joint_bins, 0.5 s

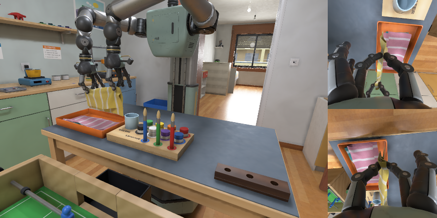R joints 100 33 -114 98 -70 5 -35, 541 -181 144, 1 0 -100, -99 -16 -1, 0, tips 0 -9 145, 23 77 145, 0 8 148, -23 87 141. L joints 104 9 -112 93 -70 13 3, 516 6 183, 1 0 -100, 99 17 1, 0, tips 0 11 146, 23 -78 145, 0 -6 147, -23 -78 145. Torso joints 791. Base. Camera 1026 658 318, -77 -56 -29, -59 80 2

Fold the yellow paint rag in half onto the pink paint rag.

130 138 130 150 125 123 139 0 128 128 128 128 128 128 128 128 128 128 128 128 132 130 131 148 129 125 145 0 128 128 128 128 128 128 128 128 128 128 128 128 128 128 128 128
